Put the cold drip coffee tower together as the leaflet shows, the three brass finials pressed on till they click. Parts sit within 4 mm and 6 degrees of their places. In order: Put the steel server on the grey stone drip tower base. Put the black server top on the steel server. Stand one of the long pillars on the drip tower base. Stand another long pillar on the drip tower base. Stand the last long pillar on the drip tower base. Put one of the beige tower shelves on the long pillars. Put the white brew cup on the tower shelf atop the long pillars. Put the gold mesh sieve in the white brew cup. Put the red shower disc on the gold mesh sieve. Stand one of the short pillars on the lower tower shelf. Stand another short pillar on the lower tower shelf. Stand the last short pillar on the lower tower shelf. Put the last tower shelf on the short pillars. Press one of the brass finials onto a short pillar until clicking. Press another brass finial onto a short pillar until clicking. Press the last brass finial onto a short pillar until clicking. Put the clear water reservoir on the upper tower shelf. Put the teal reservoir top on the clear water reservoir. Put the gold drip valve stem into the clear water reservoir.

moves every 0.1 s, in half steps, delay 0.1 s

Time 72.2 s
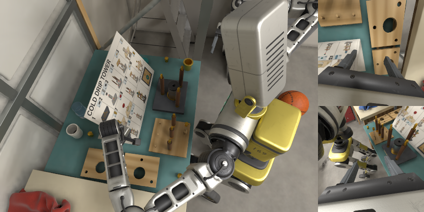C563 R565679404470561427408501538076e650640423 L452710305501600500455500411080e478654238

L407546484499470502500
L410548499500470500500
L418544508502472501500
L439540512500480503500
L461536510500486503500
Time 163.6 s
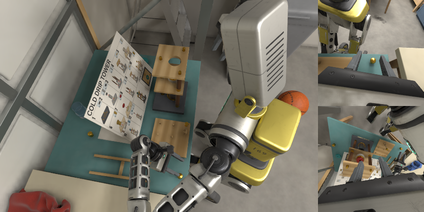C563 R550645376472595489538500408044e596626439 L516718284569566471461500408052e484667230

L505542475498514499500
L502530491
L498518499
L499508502500500500500
hold
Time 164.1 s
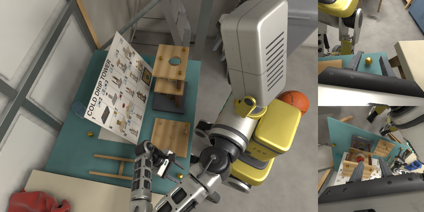C563 R550645376472595489538500408044e596626439 L517727279568564464453500412052e484670230

L500502500
hold
hold
hold
L499510502
L499524502
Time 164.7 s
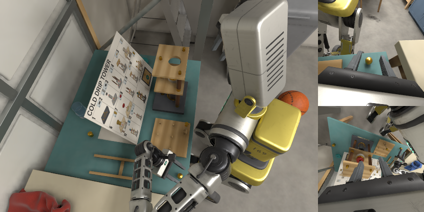C563 R550645376472595489538500408044e596626439 L517727279568564464453500412052e484670230

L499538502
L500544500
L500536500
L500526500e494502508
L500514500
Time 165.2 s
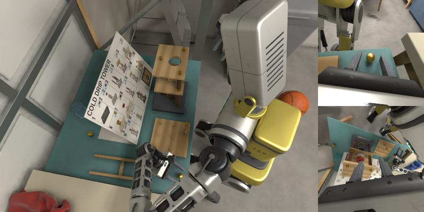C563 R550645376472595489538500408044e596626439 L516736280568564464453500412052e483674233

hold
hold
L500500500500500500460
L500500500500500500460
L500500500500500500460
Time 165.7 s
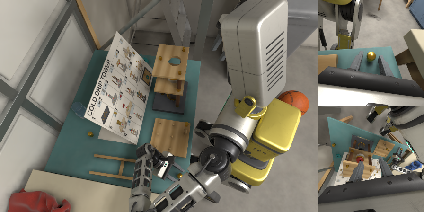C563 R550645376472595489538500408044e596626439 L516738280568564464453500412029e482673233

L500500500499500502490
L500500500499500502490
L500500500500500500490
hold
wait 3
L500486500
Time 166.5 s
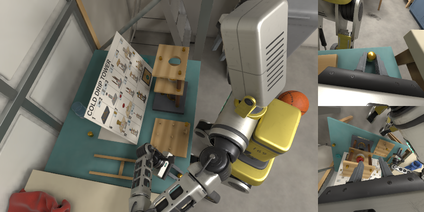C563 R550645376472595489538500408044e596626439 L516738280568564464453500412024e482673234

L500472500
L499462504500498500500
L500452513498496499500
L497436532498494499500
L495422550500494500500
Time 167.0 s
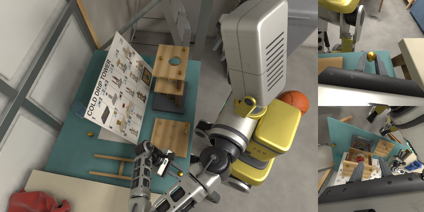C563 R550645376472595489538500408044e596626439 L516728282568564465455499411024e483671232

L492418563500494500500
L493418569500492497500
L492422573500492497500e463480558
L491424578500492500500
L491424580500492500500
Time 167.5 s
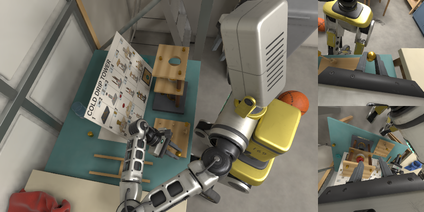C563 R550645376472595489538500408044e596626439 L514707300570564470461499408024e475667243

L491426580501492498500
L489426579501490498500
L488426578500488500500
L486426577500486500500e486462561
L486424577500484500500e491458555
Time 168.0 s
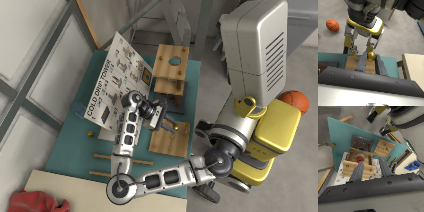C563 R550645376472595489538500408044e596626438 L511686321573564476469499405024e468660261

L486424577500480500500e495460553
L485422575501478498500e498462556
L480422574501476498500e502462548
L479424576500474500500e506458546
L478428580500472500500
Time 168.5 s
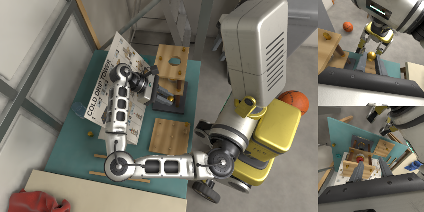C563 R550645376472595489538500408044e596626438 L506665342576564491489499401024e467649276

L480432584500472500500
L479442592500470500500
L481454599502470501500
L482470604502470501500
L482484607502472501500
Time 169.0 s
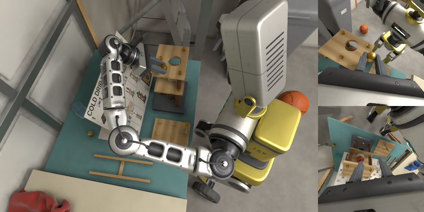C563 R550645376472595489538500408044e596626439 L501648367576564512516499401024e470639292

L484498598500474500500
L487508582500476500500
L491516555502480501500
L496520527502486501500e500500500
L498522509
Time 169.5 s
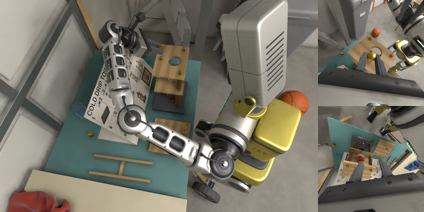C563 R550645376472595489538500408044e596626439 L498649388571564527536499407024e476637307

L499520502
L497516500
L500512500
L500506500
hold
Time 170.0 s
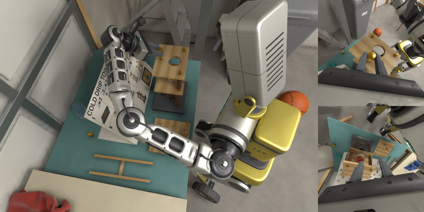C563 R550645376472595489538500408044e596626438 L497653389571565528537500407024e475639306

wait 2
L501502498
L501508498
L500510497501500498500
L498510499
L500510500
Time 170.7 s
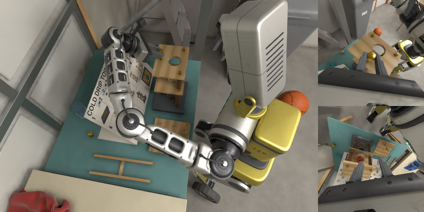C563 R550645376472595489538500408044e596626438 L497655388571564528537500407024e474640305

L500512500
L500512500
L500512500
L500512500
L500510500
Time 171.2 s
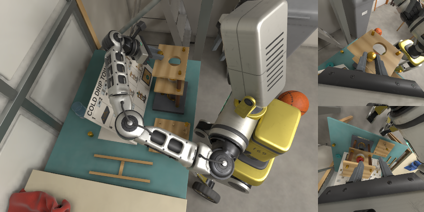C563 R550645376472595489538500408044e596626438 L497658388571564529537500407024e473641305

hold
hold
L500510500
L497518500
L497520500
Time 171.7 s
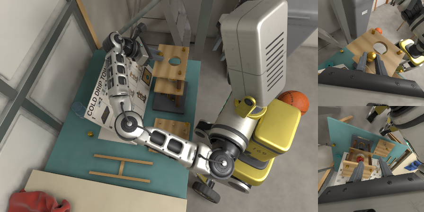C563 R550645376472595489538500408044e596626438 L497660388571564529537500407024e473642304

L500524500
L500514500
L499502502
L499500502
hold
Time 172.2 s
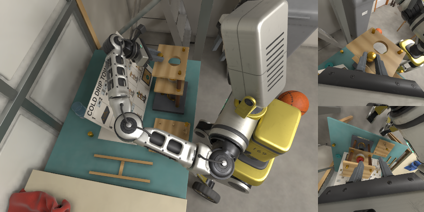C563 R550645376472595489538500408044e596626438 L497660389572563529537500407024e472643304

hold
L500500500499500502520
hold
hold
hold
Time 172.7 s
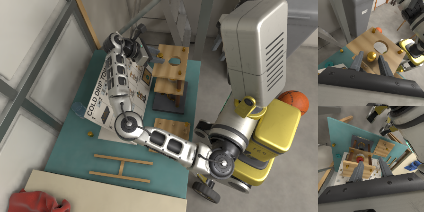C563 R550645376472595489538500408044e596626438 L497660388571564528537500407044e473643304

R498506506500502500500 L500492500
R493514518500504500500 L500480500501500498500
R486530535500508500500 L500468500
R480546553501512498500 L496460499500498500500
R474556567500516497500e532546521 L486458491500496500500
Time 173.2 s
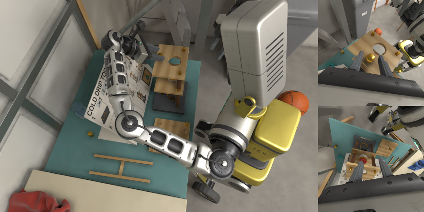C563 R548650381472595490534500406044e597629440 L497655388572564529538500407044e473641305

R470564574501516498500 L471460479501492498500
R469566576501516498508 L460466470501490498500
R469568576501518498500 L457476470500490500500
R468568574500518500500 L461484476500490500500
R466568573500518500500 L467490483500490500500
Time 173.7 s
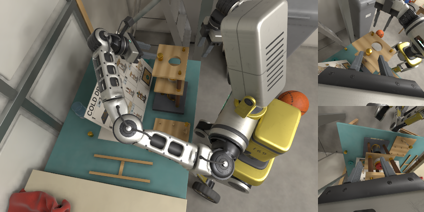C563 R540667401473596494519500402052e605643445 L488646382569563535545500411044e473637300

R463568573501518498500 L478496492e502492488
R462570572503518500500 L490500497498496499500
R460570568502520501500
R457572565500522500500e497518503 L500500500500500500500
R452572564500522500500
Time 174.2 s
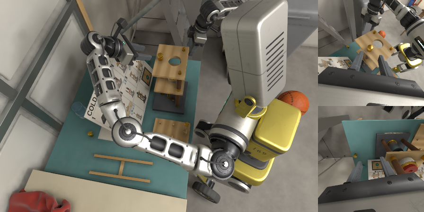C563 R530687421473596499501500400052e609653447 L484645380568563538549499413044e472636297

R449572562502522501500
R449572559502522501500
R448570558500522500500
R443570557500520500500
R439570556502520501500
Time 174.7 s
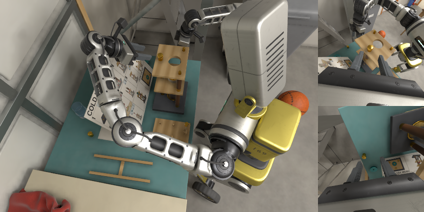C563 R516707437474597504481500402052e602658448 L484645381568563538549500413044e472636297

R441566553502522501500
R448562545500520500500
R458554535500516500500
R470544524500512503500
R481532513500508503500
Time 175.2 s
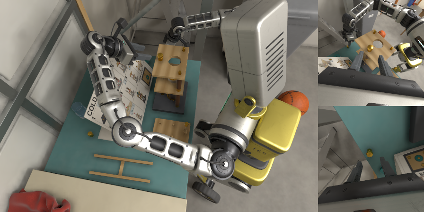C563 R504724449477597509465500406052e589664447 L484645381568563538549500413044e472636297

R492522504e488500498
R497514500
R500508500
hold
hold
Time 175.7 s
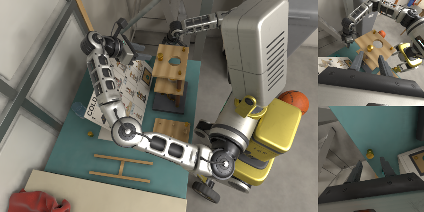C563 R502729450476597509463500407052e587665447 L484645381568563538549500413044e472636297

hold
hold
R499510502
R499524502
R497538500
R497542500
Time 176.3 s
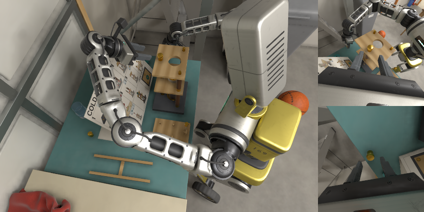C563 R502732451476597509463500407052e586666447 L484645381568563538549500413044e472636297

R500536500
R502526501
R500514500
R500504500
hold
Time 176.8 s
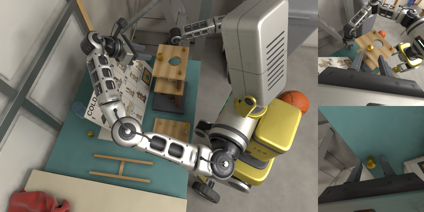C563 R502739451476597509463500407052e585670446 L484645381568563538549500413044e472636297

R500500500501502498460
R500500500501502498460
R500500500500500500469
hold
hold
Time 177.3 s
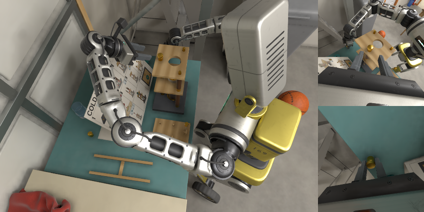C563 R502739451476597510462500407024e585670446 L484645381568563538549500413044e472636297

hold
R500484500
R500466500
R501442496500498500500
R506424489
R516410477500496500500
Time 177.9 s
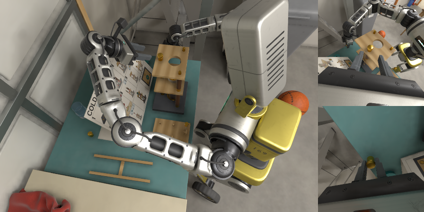C563 R502732450476597510463500407024e586667447 L484645381568563538549500413044e472636297

R525402466500494500500
R529400459500492500500
R528400456500492497500
R525400456500494497500
R521398458498494499500e508456496
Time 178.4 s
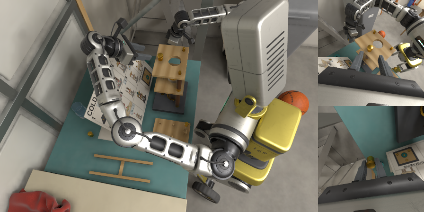C563 R508706441475597509468501405024e593658448 L484645381568563538549500413044e472636297

R520396460498492499500e504458495
R519396458500492500500e498458493
R517398457500494500500e491460492
R517398454498494499500e485460490
R516402449498492499500e482456488
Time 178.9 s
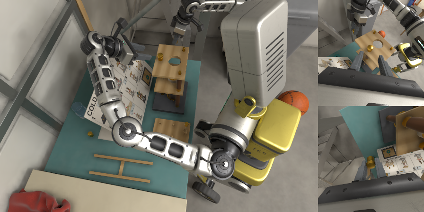C563 R514678430475596507474501403024e593647446 L484645381568563538549500413044e473636297

R515408440500492500500
R517420426500492500500
R516432417498492499500
R513450420500492500500
R511468429500492500500e484460479
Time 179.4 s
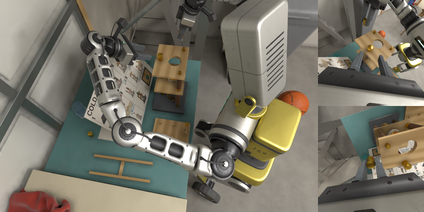C563 R518654412475597505481500402024e587635442 L484645381568563538549500413044e472636297

R509488448498494499500e497468485
R504504467498496499500e502482491
R501516486
R501520496
R500516500
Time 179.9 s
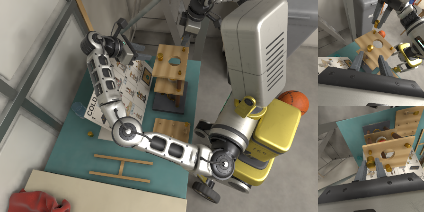C563 R520652399475597504486500401024e585629439 L484645380568563538549500413044e472636297

R499512502
hold
hold
hold
R500502500
R500506500
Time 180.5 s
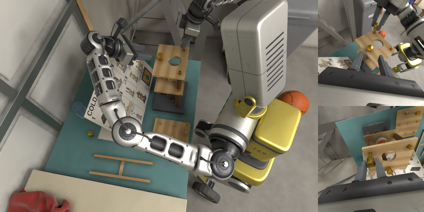C563 R520654400475597504486500401024e585630439 L484645381568563538549500413044e472636297

R500510500
R500512500
R500512500
R500512500
R500512500
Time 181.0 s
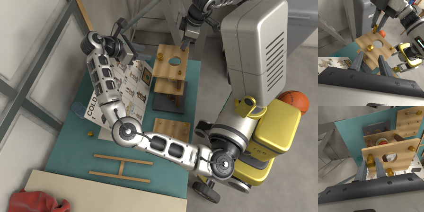C563 R520657400475597504486500401024e586631440 L484645381568563538549500413044e472636297

R500510500
R500510500
R500510500
hold
hold
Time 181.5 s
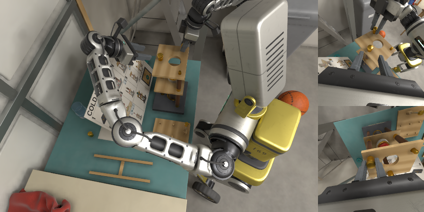C563 R520660399475597504486500401024e586633441 L484645381568563538549500413044e472636297

R500510500
R502520501502500501500
R502522501
R500526500
R500514500
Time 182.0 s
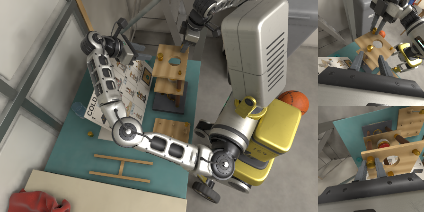C563 R520661399473596504486501401024e587633441 L484645380568563538549500413044e472636297

R500502500
R499498502
R500498500
hold
hold
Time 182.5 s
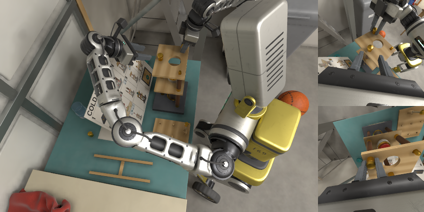C563 R520662400474597504486501401024e586634441 L484645381568563538549500413044e472636297

R500500500500500500520
hold
hold
hold
R500496500 L498502499
R500484500 L491508485499496502500
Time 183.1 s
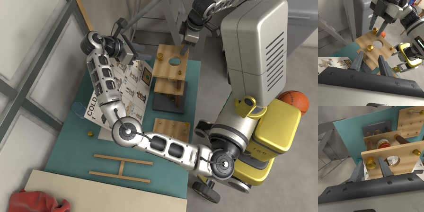C563 R520662400474597504486501401044e586633441 L484645381568563538549500413044e472636297

R498472499e501482493 L483514468496490505500
R499458502502502501500 L472524443495482509500
R499452507500504503500 L461534424494476511500
R500454518500506503500 L453540412490474512500
R501462537501508506500 L449542407489472514508
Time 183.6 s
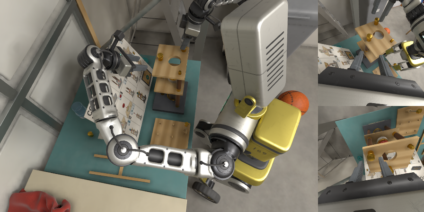C563 R520653400474596505484501401044e586629439 L478651369559568543559500420044e470638282

R503478562502514510500 L448542406488472511500
R504494583504518511500 L447544407488474511500e516514407
R502510592504518511500 L444546410487474510500e520512418
R499516587504518514500 L440546412487474510500e521518427
R496518561504516511500 L436546414487474510500e519520438
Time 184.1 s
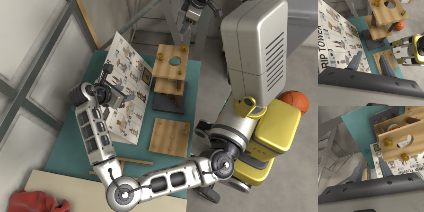C563 R521649418467594510472501404044e594633442 L464663344539578549578500438052e472642255

R496516536502512507500 L433548417486474507500e519520448
R497510516502506504500 L431550420486474507500e517520457
L427552425486476507500e514518467
L423558437486476507500
L419568454485474506500
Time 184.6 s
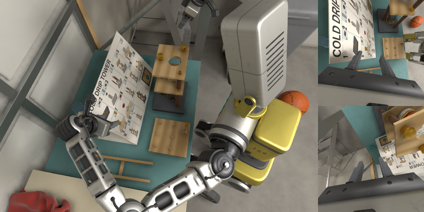C563 R520652427462591515463500407044e599637444 L445676322521586546591500459052e477647242

L417574478486476504500
L418578503486478504500
L421580524489480504500
L429580540490482502500
L433578551492484504500
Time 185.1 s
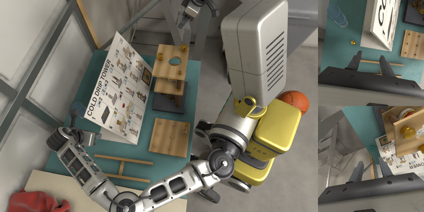C563 R520652427462591515463500407044e599637444 L423696317509592538598499479052e473651249

L437580555492484504500
L443582551490484502500
L450580545490482502500
L465568533490482502500
L478556521492486501500
